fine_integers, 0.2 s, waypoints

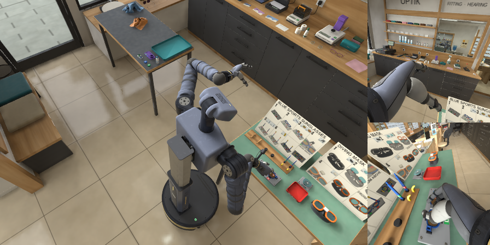R 449 -279 908, 75 3 -67, -2 -100 -6, 12, tips 15 28 124, 15 67 126, 7 43 74, -10 40 66, -21 39 60. L 479 150 1403, 69 -44 -57, -70 -62 -36, 96, tips 15 12 123, 21 -106 124, 4 -106 125, -13 -107 122, -28 -104 102. Base. Camera -400 -447 2372, 32 46 -83, 83 -56 1
44894,-27935,90754,-28196,647,-12606,1159,1527,2840,12416,1458,6671,12613,660,4327,7420,-999,3992,6604,-2122,3905,5952,47884,14969,140283,23846,-13482,14212,9600,1503,1196,12310,2110,-10564,12424,399,-10617,12530,-1257,-10691,12154,-2815,-10436,10223,0,0,0

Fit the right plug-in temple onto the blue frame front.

47879,-29719,92179,-27963,275,-13011,35,1524,3305,12315,1610,5847,12363,660,4327,7221,-1002,3990,6447,-2109,3902,5855,47794,15004,140302,23843,-13481,14224,9600,1502,1195,12310,2110,-10562,12425,399,-10616,12531,-1257,-10692,12153,-2816,-10435,10223,-9,0,-6
